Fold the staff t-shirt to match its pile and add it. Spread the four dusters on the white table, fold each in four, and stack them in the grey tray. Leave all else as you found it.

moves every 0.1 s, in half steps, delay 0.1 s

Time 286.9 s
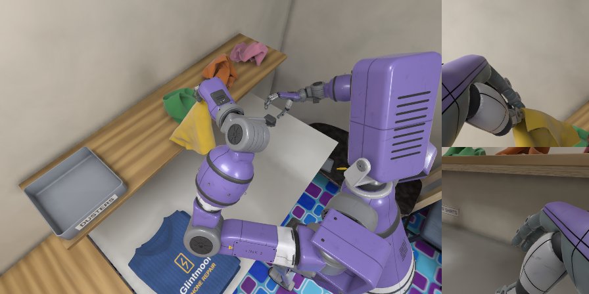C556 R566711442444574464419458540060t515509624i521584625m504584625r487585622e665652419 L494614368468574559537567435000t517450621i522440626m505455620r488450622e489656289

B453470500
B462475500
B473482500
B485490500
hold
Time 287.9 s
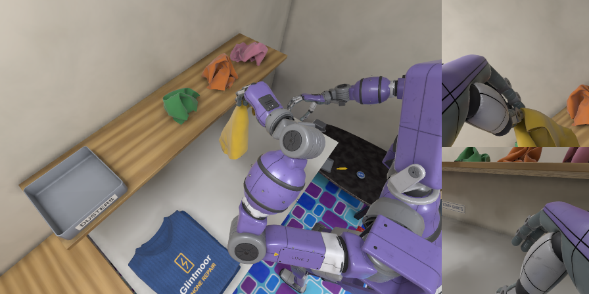C556 R590711439444574464419458540060t515509624i521584625m504584625r487585622e692652416 L518614365468574559537567435000t517450621i522440626m505455620r488450622e516656285

hold
hold
hold
hold
hold
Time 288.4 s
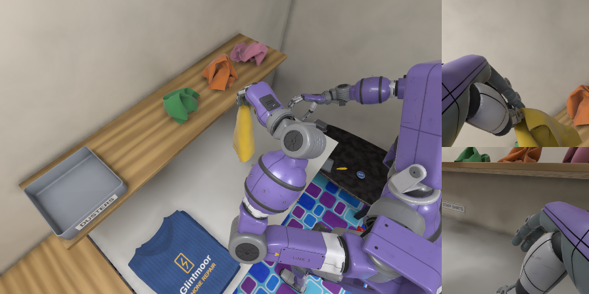C556 R590711439444574464419458540060t515509624i521584625m504584625r487585622e693652416 L518614365468574559537567435000t517450621i522440626m505455620r488450622e516656285

hold
hold
hold
hold
hold
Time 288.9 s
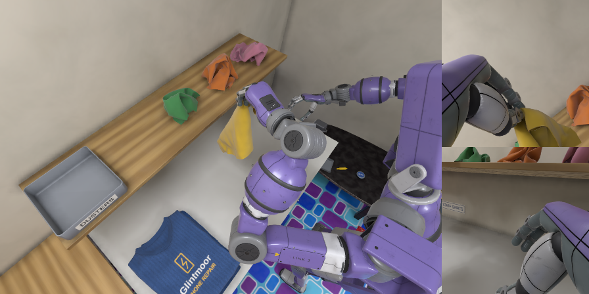C556 R590711439444574464419458540060t515509624i521584625m504584625r487585622e693652416 L518614365468574559537567435000t517450621i522440626m505455620r488450622e516656285

hold
hold
hold
hold
hold
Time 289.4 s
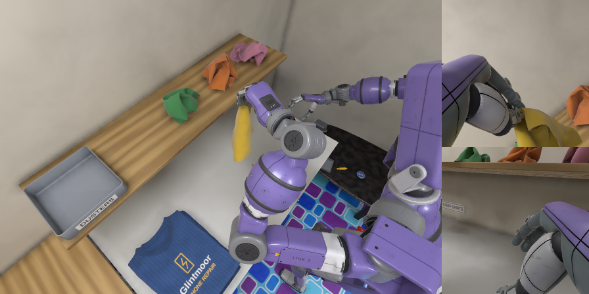C556 R590711439444574464419458540060t515509624i521584625m504584625r487585622e693652416 L518614365468574559537567435000t517450621i522440626m505455620r488450622e516656285

hold
hold
hold
hold
hold
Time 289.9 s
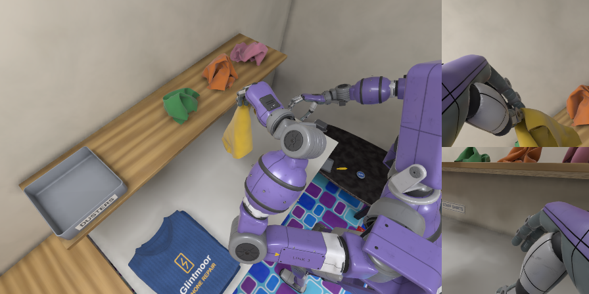C556 R590711439444574464419458540060t515509624i521584625m504584625r487585622e693652416 L518614365468574559537567435000t517450621i522440626m505455620r488450622e516656285

hold
hold
hold
hold
hold
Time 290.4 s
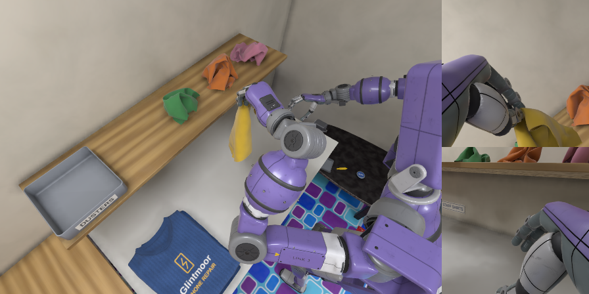C556 R590711439444574464419458540060t515509624i521584625m504584625r487585622e693652416 L518614365468574559537567435000t517450621i522440626m505455620r488450622e516656285

hold
hold
hold
hold
hold
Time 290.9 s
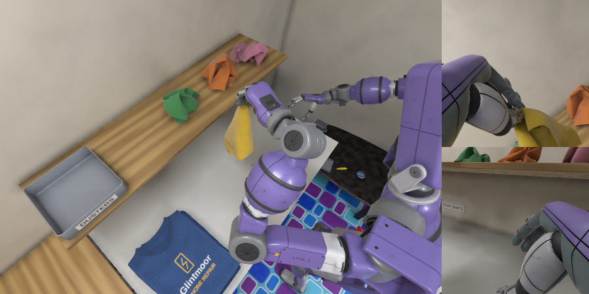C556 R590711439444574464419458540060t515509624i521584625m504584625r487585622e693652416 L518614365468574559537567435000t517450620i522440626m505455620r488450622e516656285

hold
hold
hold
hold
hold
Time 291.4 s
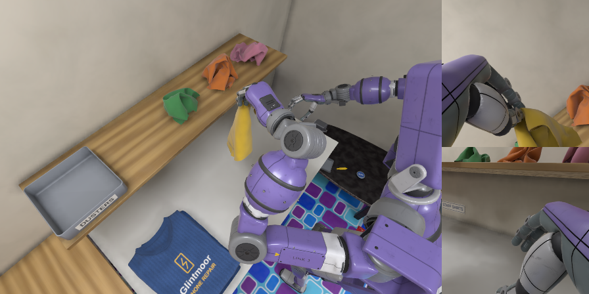C556 R590711439444574464419458540060t515509624i521584625m504584625r487585622e693652416 L518614365468574559537567435000t517450620i522440626m505455620r488450622e516656285

hold
hold
hold
hold
hold
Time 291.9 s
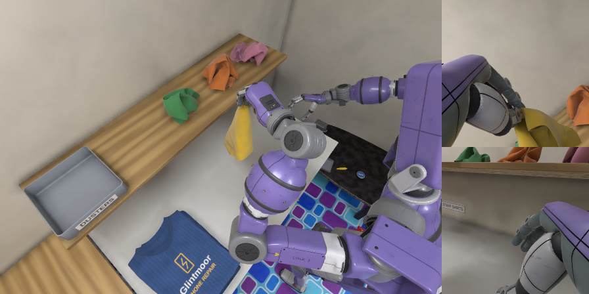C556 R590711439444574464419458540060t515509624i521584625m504584625r487585622e693652416 L518614365468574559537567435000t517450620i522440626m505455620r488450622e516656285

hold
R493494490496500504500
R484488477488502508500
R473482465483504514500e504516496
R466478455480506516500e503520497
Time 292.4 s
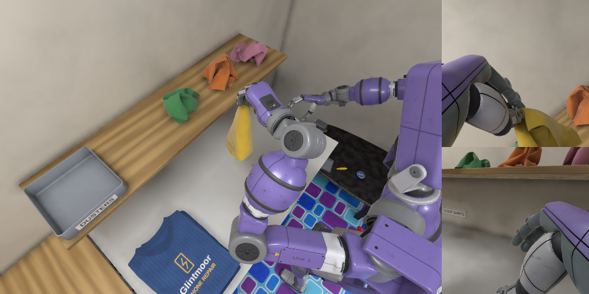C556 R588709436441570461421457543060t515509624i521584625m504584625r487585622e693652416 L518614365468574559537567435000t517450620i522440626m505455620r488450622e516656285

R463476450477506519500e503520497
R462472448475506521500
R463474450477504519500
R460472449477504519500
R460474449477506519500
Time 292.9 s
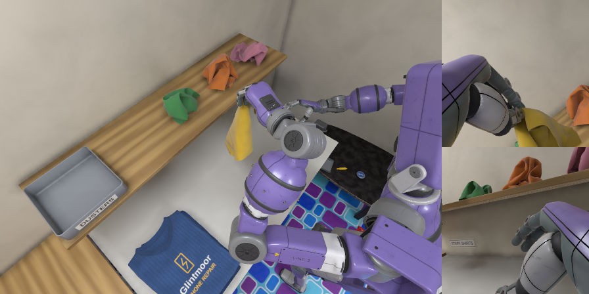C556 R578701423428550452430454555060t515509624i521584625m504584625r487585622e692657416 L518614365468574558537567435000t517450620i522440626m505455620r488450622e516656285

R462476448475506521500
R462474448475506521500
R462474451477506519500
R459474448477506519500
R459476448475504521500
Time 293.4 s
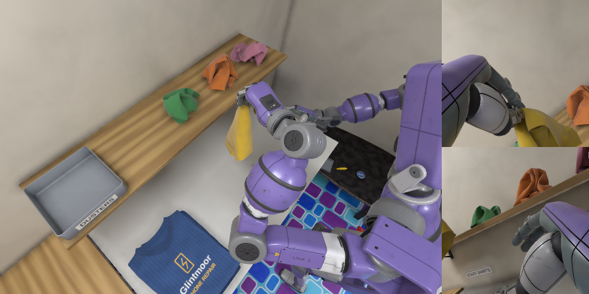C556 R567694409419526447441456568060t515509624i521584625m504584625r487585622e687662418 L518614365468574558537567435000t517450620i522440626m505455620r488450622e516656285

R462476448474504519500e453522512
R462476448476506518500e450522511
R469478458481506515500
R475486468487504512500
R488492484493502507500
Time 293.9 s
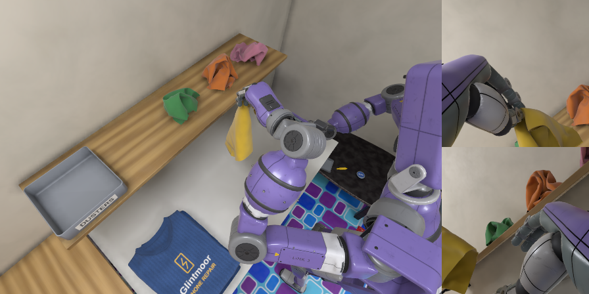C556 R558687397415503448451462578060t515509624i521584625m504584625r487585622e675668421 L518615365468574558537567435000t517450620i522440626m505455620r488450622e516656285

R496498496497500503500
hold
R500500500
hold
L500500500500504500500
L500500500500508500500
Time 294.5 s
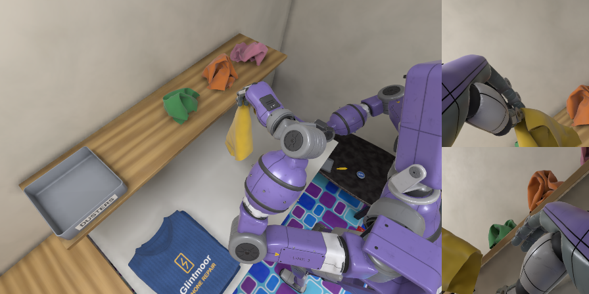C556 R556686396414500448452463579060t515509624i521584625m504584625r487585622e673669421 L518614365468574559536567435000t517450620i522440626m505455620r488450622e516656285

L500500500500514500500
L501500501500518500500
L501502501500520500500
L501502501500518500500
L501500501500518500500
